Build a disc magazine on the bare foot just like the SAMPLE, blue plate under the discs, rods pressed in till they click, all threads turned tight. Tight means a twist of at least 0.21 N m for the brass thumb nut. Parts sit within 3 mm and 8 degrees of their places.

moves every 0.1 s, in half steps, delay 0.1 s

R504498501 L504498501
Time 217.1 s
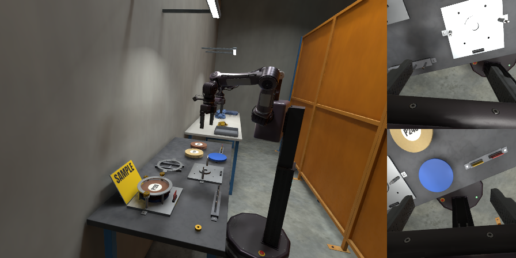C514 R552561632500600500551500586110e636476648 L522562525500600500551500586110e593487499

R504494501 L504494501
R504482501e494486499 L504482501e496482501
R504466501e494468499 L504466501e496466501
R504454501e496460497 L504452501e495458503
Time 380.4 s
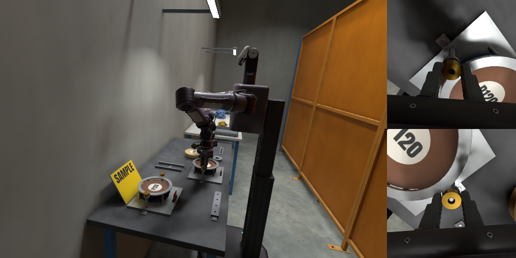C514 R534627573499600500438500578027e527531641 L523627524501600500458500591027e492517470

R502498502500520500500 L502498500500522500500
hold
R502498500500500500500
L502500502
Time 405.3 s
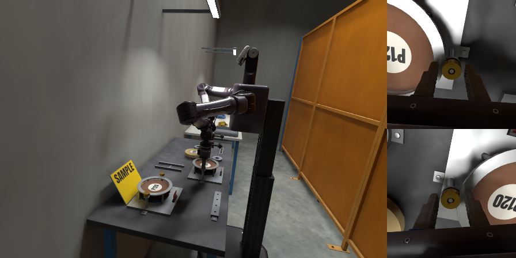C514 R533628573500600500520500402037e520515631 L523628524500600500496500400037e496532461

R502498500500392500500e499490496 L502498500500392500500e498492502
R502498500500392500500 L502498500500392500500e497488505
R503500503500392500500e501502504 L502500502500394500500
R502498502500392500500 L502498502500394500500e500500502
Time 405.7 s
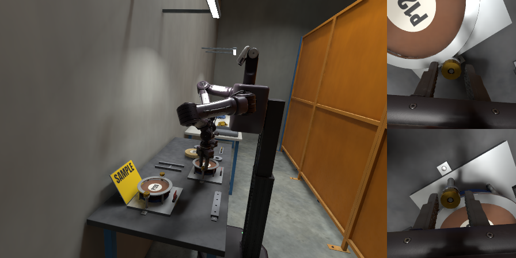C514 R534628572500600501585500448037e519511627 L523628524500600500571500430037e496533461

R502500500500392498500e501500504 L502500502500392500500e497494505
R502500500500392500500e501500506 L502500500500392500500
R502500502500394500500e500494498 L502498500500392500500e503506497
R502500502500394500500e500500502 L504498499500392500500e497494505
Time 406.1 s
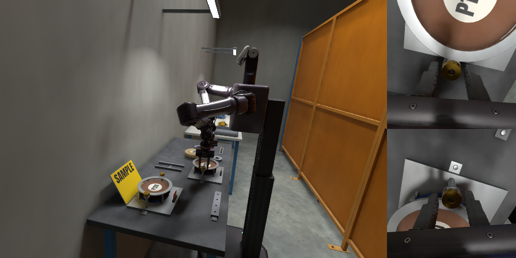C514 R533628573500600500596500529037e519511628 L523628524500600500600500505037e496533461

R502498500500392500500 L502498500500392500500
R502498500500400500500 L502498502500400500500
R502498500500438500500 L502500502500438500500e502506500
L502500500
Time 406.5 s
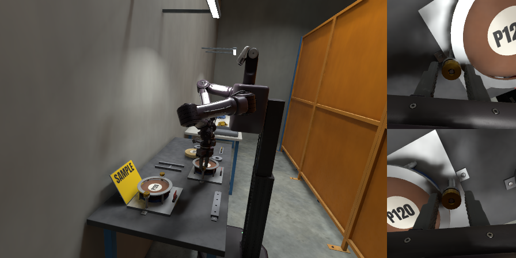C514 R533628573500600501546500589037e519508625 L523628524500600500565500576037e497534460

R502500502500498500500
R502500502500500500463 L502498502500500500463
hold
hold
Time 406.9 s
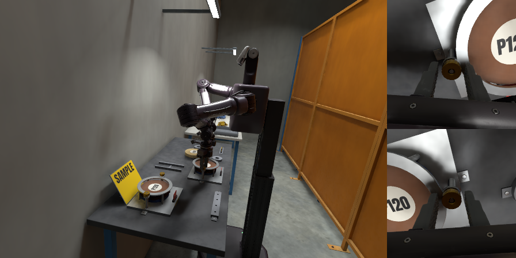C514 R534628573500600500537500593037e519508625 L523628524500600500558500581037e496534461

hold
hold
hold
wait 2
R502498500500546500500 L502500500500546500500
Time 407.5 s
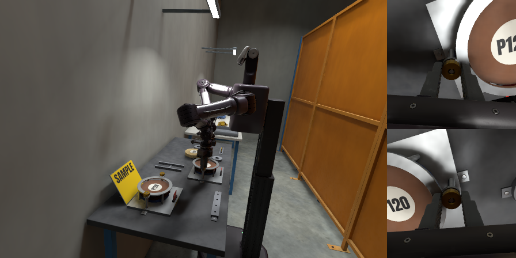C514 R534628573500600500537500593027e519508625 L523628524500600500558500581027e496534461

R502498500500592500500 L502500500500594500500
R502498500500606500500 L502500502500608500500e494482510
R502498500500608500500 L502500502500606500500
R502498500500608500500 L502500502500606500500
